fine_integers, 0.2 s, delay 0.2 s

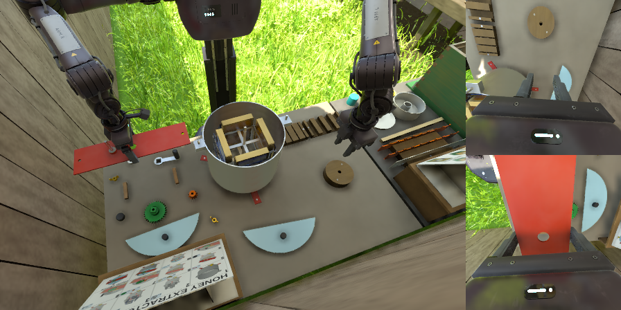R 466 -362 290, 0 0 -100, 99 16 0, 99. L 603 313 325, -1 0 -100, 99 16 0, 39. Base. Camera 957 -88 945, -52 7 -85, 16 99 -1
46576,-36210,29019,-20319,-23925,-2,9936,60311,31304,32465,-20293,-23900,13,3941,0,0,0

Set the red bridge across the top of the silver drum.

46158,-27121,32933,-20254,-23967,-4,8938,60325,31392,32457,-20302,-23907,21,3941,9,-4,0
